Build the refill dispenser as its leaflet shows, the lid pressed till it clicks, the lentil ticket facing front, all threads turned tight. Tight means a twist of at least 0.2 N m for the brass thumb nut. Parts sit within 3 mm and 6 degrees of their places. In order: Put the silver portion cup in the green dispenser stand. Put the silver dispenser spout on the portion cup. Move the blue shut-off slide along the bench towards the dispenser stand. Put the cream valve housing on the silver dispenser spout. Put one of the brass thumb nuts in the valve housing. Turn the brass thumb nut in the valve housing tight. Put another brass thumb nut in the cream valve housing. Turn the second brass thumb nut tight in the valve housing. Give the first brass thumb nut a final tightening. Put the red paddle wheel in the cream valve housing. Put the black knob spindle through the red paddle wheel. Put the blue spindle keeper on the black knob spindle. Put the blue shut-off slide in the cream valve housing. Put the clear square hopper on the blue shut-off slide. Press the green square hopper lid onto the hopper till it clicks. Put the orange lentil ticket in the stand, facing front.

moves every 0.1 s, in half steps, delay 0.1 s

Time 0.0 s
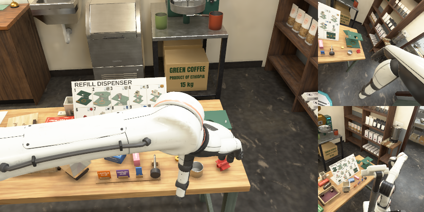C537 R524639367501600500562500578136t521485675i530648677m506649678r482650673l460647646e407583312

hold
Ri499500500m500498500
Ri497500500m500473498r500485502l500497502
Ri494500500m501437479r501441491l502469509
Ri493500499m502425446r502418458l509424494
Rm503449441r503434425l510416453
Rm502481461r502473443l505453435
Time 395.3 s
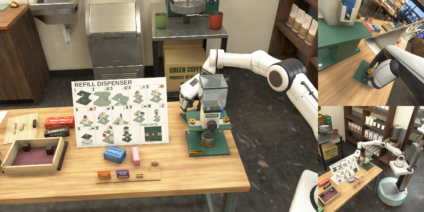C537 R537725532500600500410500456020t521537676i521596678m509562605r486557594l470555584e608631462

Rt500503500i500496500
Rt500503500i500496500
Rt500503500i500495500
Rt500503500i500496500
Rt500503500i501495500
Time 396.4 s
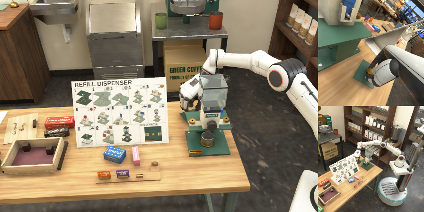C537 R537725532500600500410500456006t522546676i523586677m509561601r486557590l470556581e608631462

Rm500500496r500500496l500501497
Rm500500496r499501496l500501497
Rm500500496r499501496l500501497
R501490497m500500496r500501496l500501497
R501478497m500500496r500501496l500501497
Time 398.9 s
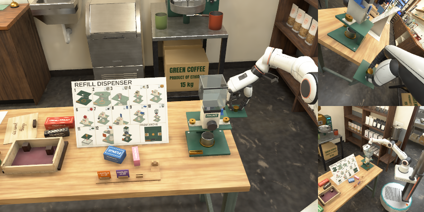C537 R597719531500600500400500503007t522546676i522585677m510563589r485560580l469560572e628629435

B493534447
B494527458
B495519470
B497511482
hold
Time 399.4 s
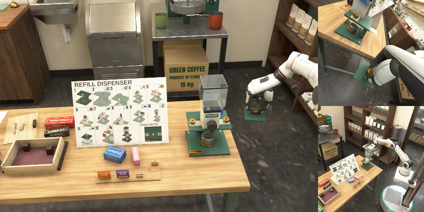C537 R614719526500600500401500517007t522546676i522585677m510563589r485560580l469560572e631629426

hold
hold
hold
hold
R498472496
R496442495
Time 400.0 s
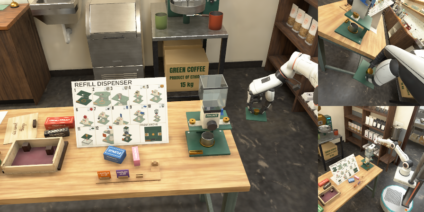C537 R614719526500600500402500517007t522546676i522585677m510563589r485560580l469560572e631629426

R489406492500504500500
R483388488500506500500
R477374484500508500500
R473376480498512501500
R467376476499516498500
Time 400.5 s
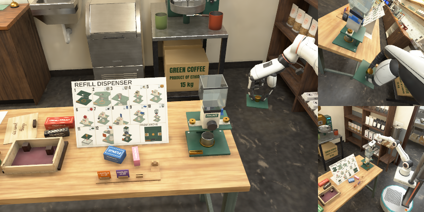C537 R610691523500600501403500522007t522546676i522585677m510563589r485560580l469560572e628614418

R460380472499520498500
R450380468500526500500
R446384466498530501500
R442388461498534501500
R438396458500540500500
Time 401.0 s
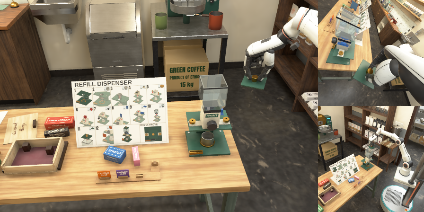C537 R598659515500600500411500545007t522546676i522585677m510563589r485560580l469560572e621596400

R430400453502546499500
R425406449502550499500
R425418449500550500500
R426430451500550500500t502521493i503480493m500501500r500501499
R427444453502550499500
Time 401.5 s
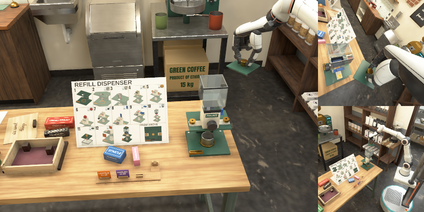C537 R578635503500600499439501579007t522546676i522585677m510563589r485560580l469560572e613583376

R424452452502550499500
R423466450502548499500
R426484451500544500500
R432508454500538500500
R439530460500530500500
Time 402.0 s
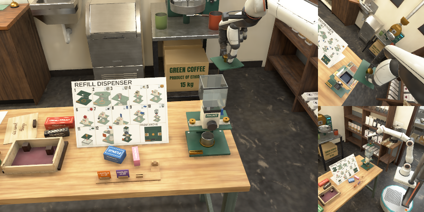C537 R558627490499600500480499598007t522546676i522585677m510564589r486561579l469560572e610580364

R459542473500518500500
R474546483500510500500
R489536492498504501500
R497520495
R501506497
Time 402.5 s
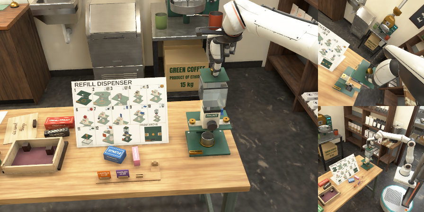C537 R549637485499600500493500600007t522546676i522585677m510564589r486561579l469560572e609580362

hold
R504498498500500500500
R504498498
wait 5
R504498498
R506498499
hold
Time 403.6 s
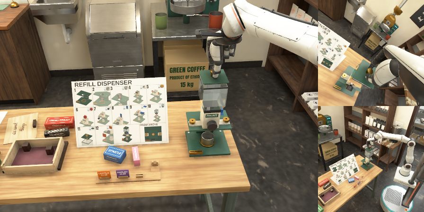C537 R550638485499600500493500600007t522546676i522585677m510564589r486561579l469560572e609580362

hold
R502500499
R502506499
R504510498501500502500
R504508498
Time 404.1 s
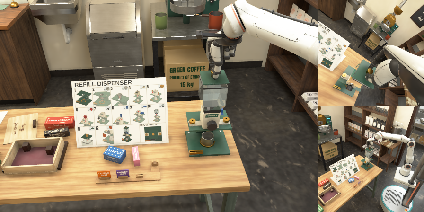C537 R550639485499600500493500600007t522546676i522585677m510564589r486561579l469560572e609580362

hold
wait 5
R502500499
R501502497502498499500
R501506497
R501506497
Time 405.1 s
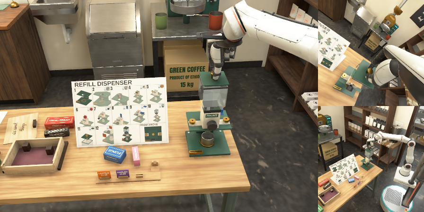C537 R550640485499600501492499600007t522546676i522585677m510564589r486561579l469560572e609580361

R502508499
R502508499
R502508499
R503508496
R502498499
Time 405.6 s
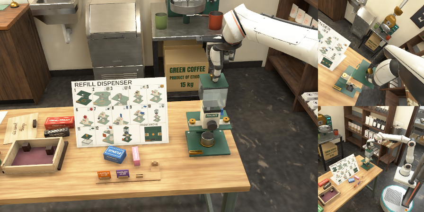C537 R550642485499600501492498600007t522546676i522585677m510564589r486561579l469560572e609580361

R502498499
hold
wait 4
R504500498
R504504498
R504508498
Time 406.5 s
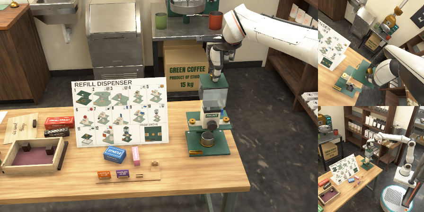C537 R550642485499600502492498600007t522546676i522585677m510564589r486561579l469560572e609580361

R502512499
R502514499
R502518499
R502522499
R502524499
R502526499
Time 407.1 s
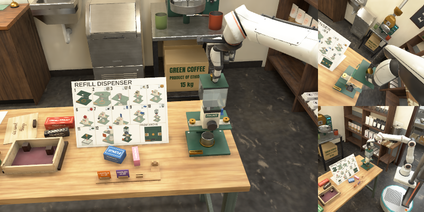C537 R550642485498600502492498600007t522546676i522585677m510564589r486561579l469560572e609580361

R500500500500500500500
R502500499
R502500499
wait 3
R504498498
R504496498
R504496498500502500500
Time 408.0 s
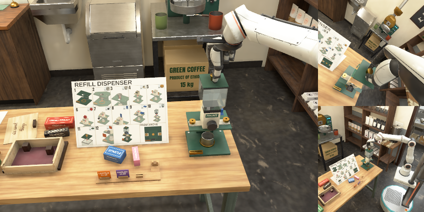C537 R550642485499600502492498600007t522546676i522585677m510564589r486561579l469560572e610580361

hold
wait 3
R501496497
R501494497
hold
hold
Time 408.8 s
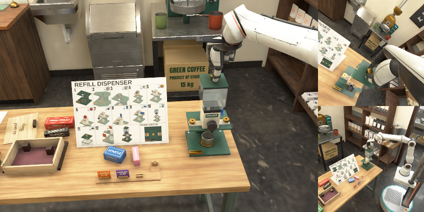C537 R550642485499600502493498600007t522546676i522585677m510564589r486561579l469560572e610580361

hold
R502498499t501515496i503484495
Rt500505499i501495499
Rt500499500i500501500
Ri499501500
Rt500499500i499501500
Rt501499500i500501500
Rt500495500i500506500m500499502r500499502l500499502
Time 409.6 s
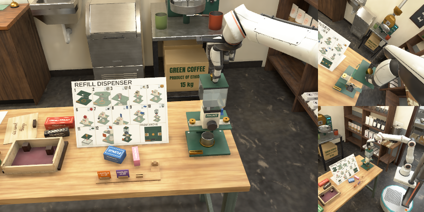C537 R550642485499600502493498600012t522543676i522588678m510564589r486561579l469560572e609580361

Rt500490500i500511499m499501505l501496504
Rt499493500i499508500m499500507r500497509l500498506
Rm500496508r500498506l501497505
Rm500498509l501499507
Ri500499500m500500507r500500503l501499506
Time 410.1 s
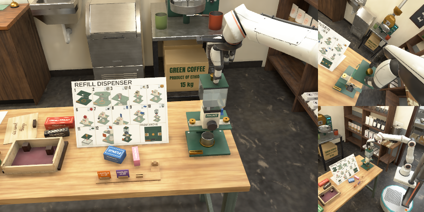C537 R550642485499600502493498600024t521535676i521599678m509561598r486558587l469556579e610580361

Rm500502505l501501504
Rm500501503r500500503l501500502
Rr500500503
Rr500500503
Rr500500503
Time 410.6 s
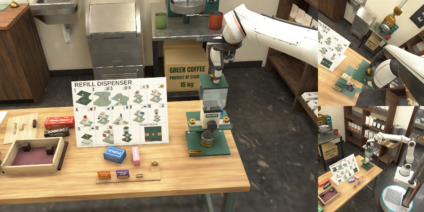C537 R550642485499600502493498600025t521535676i521599678m509562605r486558591l470555584e610580361

R501486497
R501466497
R504452498
R504452498
R502462499
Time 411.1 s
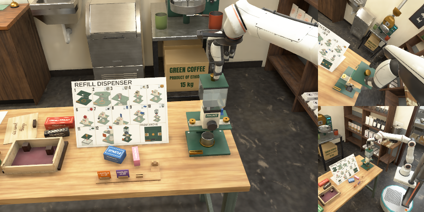C537 R550635485498600502493498600025t521535676i521599678m509562605r486557594l470555584e609580361

R502478499
R502490499
hold
hold
hold
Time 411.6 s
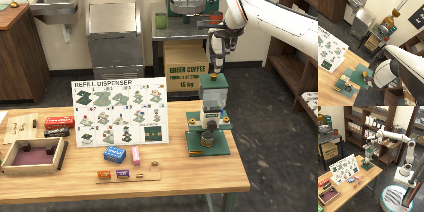C537 R550631485499600502493498600025t521535676i521599678m509562605r486557594l470555584e609580362

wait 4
R501500497
hold
hold
hold
Rt500507502i503505500m499498501
Rt502519497m499501505
Rt503521496i503505500m499501505
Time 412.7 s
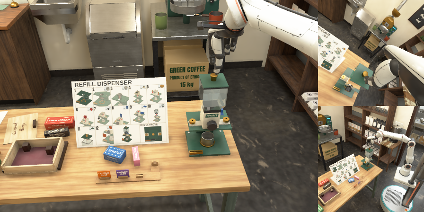C537 R550631485499600502493498600021t521539677i523601678m509561606r486557594l470555584e609580361

Rt503521494i503506500m499502506
Rt503517495i503507500m499502506
Rt503515495i504507500m500502506
Rt503514495i503507500m500502506
Rt502513496i502506500m500503506
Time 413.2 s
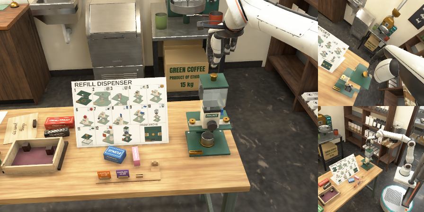C537 R550631485499600502493498600000t527572668i529613678m508565617r486557594l470555584e609580362

Rt502512496m500503506
Rm500503506
Rt501504498m500503506
Rm500504506
R501496497m500504505
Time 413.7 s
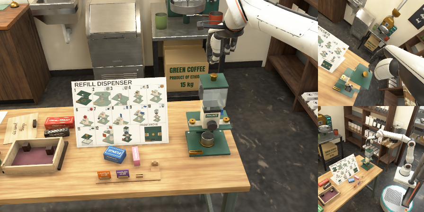C537 R550631485499600502493498600000t529585663i530616678m508570628r486557594l470555584e609580362

R485484487502500499500m499504505
R464472475504502500500m499504505
R438482456508506498500m500504505
R417504442511508499500m500505505
R404528432513508500500m500505505
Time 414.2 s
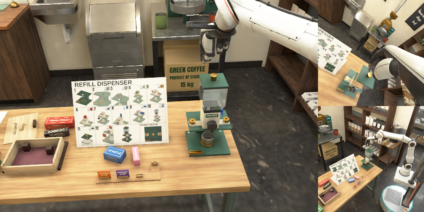C537 R540628478499600506496494600000t529585663i530616678m507576635r486558594l470555584e608580360

R404538432513510500500m500505505
R402550433513510499500m500505505
R402556433513510499500m500506505
R406560436513510499500m500506505
R407562438511510499500m500506504
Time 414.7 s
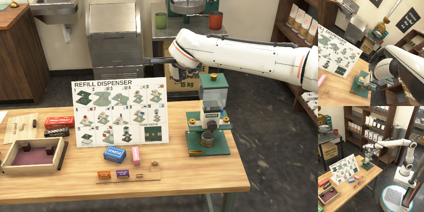C537 R510641459501598521507479597000t529585663i530616678m507586645r486557594l470555584e600581358

R406566440511510499500m500506504
R408568441513510499500m500505504
R410570440513508499500
R411572442513506499500m499502503
R413574446513506499500m499502503
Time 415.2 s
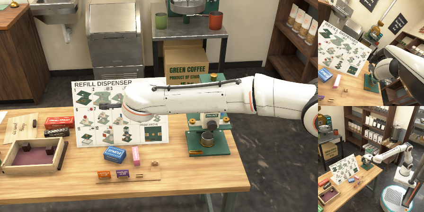C537 R485660443505594533515466593000t529585663i530616678m507593651r486558594l470555584e578589360

R413578446510504498500m500501503
R414582448510502498500m500501503
R414582450513500499500m500501503
R416586453513498499500m500502503
R419588454511498499500m500502503
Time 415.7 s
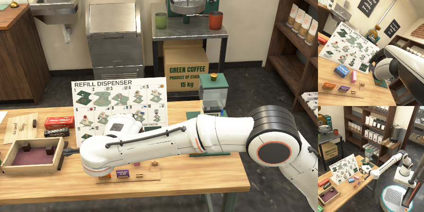C537 R463680431509590543517456588000t529585663i530616678m506595656r486557594l470555584e558602358

R424592460511496499500m500502503
R426596464510494498500m500502503
R438590476508492498500m500502503
R454582486505492502500m500502503
R470566497504494503500
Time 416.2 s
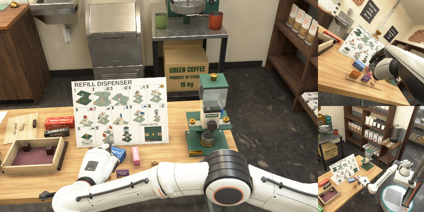C537 R443707422509585551512448584002t529585663i530616678m506599661r486557594l470555584e535634353

R484548503m500502502
R494528505m500502502
R498512505m500502502
R501502502m500502502
Rm500502502
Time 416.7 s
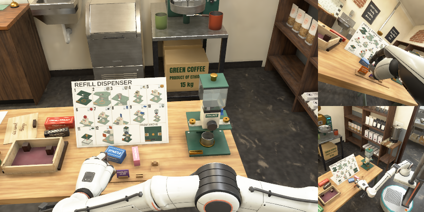C537 R440715423508585552512447584004t529585663i530616678m506602665r486557594l470555584e533640354

Rm500502502
Rm500502502
Rm500502502
Rm500502502
Rm500502502
Rm500502502
Rm500502502
Rm500502502
R502504510m500503503
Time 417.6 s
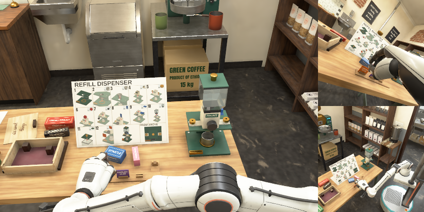C537 R440715423508585552512447584006t529585663i530616678m506608671r486557594l470555584e533640354

R502514528m500503503
R503526539m500503503
R503528534501498502500m500504503
R503530521503498501500m500504503
R503530507m500504502
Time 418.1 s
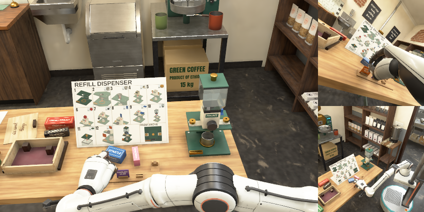C537 R440720430508585552511447584009t529585663i530616678m506613675r486557594l470555584e532644357

R503530501
R502524499m500501501
R502514499
hold
hold
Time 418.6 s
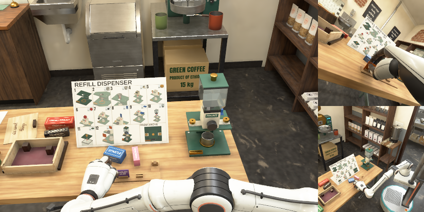C537 R440728431507584553511446584011t529585663i530616678m506617678r486557594l470555584e531649357

R504496498
hold
Ri501490501m500489500
Ri503493502
Ri503485498m500489500
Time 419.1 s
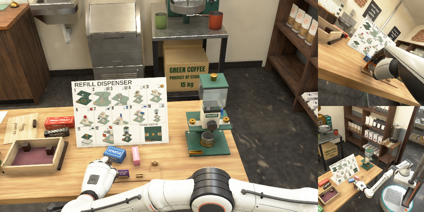C537 R440727431507585553511447584005t529584663i531611679m506610678r486557594l470555584e531649357

Ri501485498m500494500
Rt499500500i499485497m499492499
Rt498501499i498486496m499490498
Rt498503498i499486496m500490498
Rt498505498i499486496m500491497
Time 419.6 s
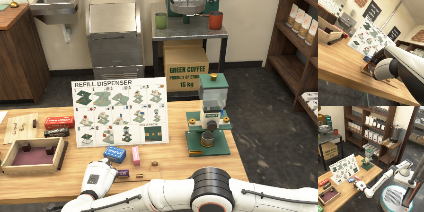C537 R440727431507584553511446584000t528582664i532596677m505602678r486557594l470555584e531649357

Rt498508497i499486496m501493497
Rt498510496i499486496m501494497
hold
hold
hold
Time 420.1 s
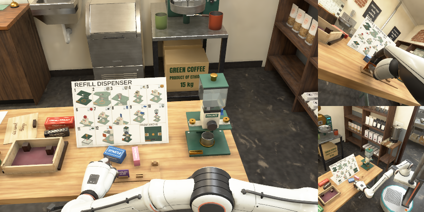C537 R440727431507584553511446584000t528584664i533597677m506602678r486557594l470555584e531649357

R504476498
R504450498
R506424499
R509412500t497502497m500501501
R514400502m500503501
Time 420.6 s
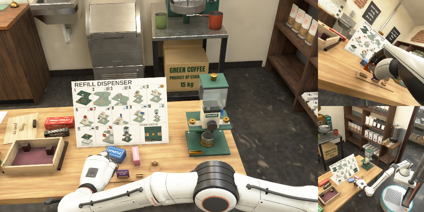C537 R440714431507584553511447584000t528583665i533597677m506602678r486557594l470555584e534639357

R521390503500502500500m500503501
R531382505501502497500t497505497
R544382508501504497500t498507497m500499499
R561394511503504496500t499509497m500497498
R579404514505504496500
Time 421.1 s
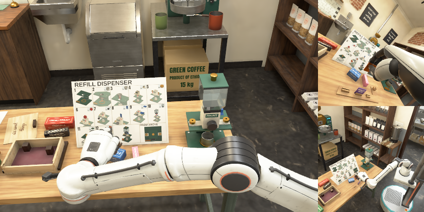C537 R450684433509584554511446583000t525582665i533595677m506605678r486557594l470555584e544618357

R599430518504504494500
R611456521504504494500t501504497m500495500
R617488524505504491500t501505496m500493500
R620512525507504490500t502505495m500491499
R617534524507502490500t502508495m500491498
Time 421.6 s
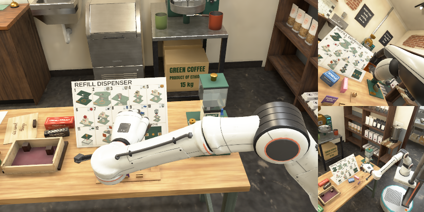C537 R479675439514581557510441580000t525582664i533595677m506602679r486557594l470555584e564597358

R617546527505502491500t503510494m500493497
R609556526503502492500t503512494m500496497
R607564525504502494500
R603570527506500493500
R598570529506498493500
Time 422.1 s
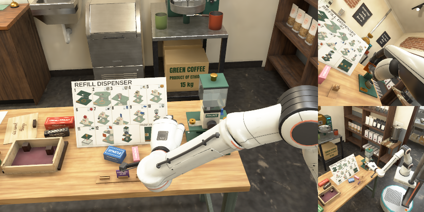C537 R509690447518577561506437578000t526583664i533596677m505600677r486557594l470555584e573591360

R592574527504500494500
R586574528502500495500
R572566526502500495500
R558556524503500496500
R545546521503500496500
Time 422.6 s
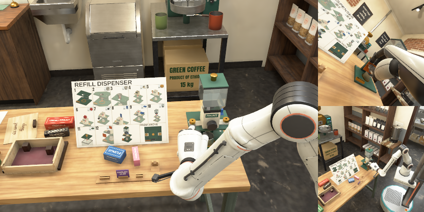C537 R529709455521575563502435576000t526583664i533596677m505600677r486557594l470555584e571594367

R536540521
R533536522
R526532523
R517520517
R509510509502500499500
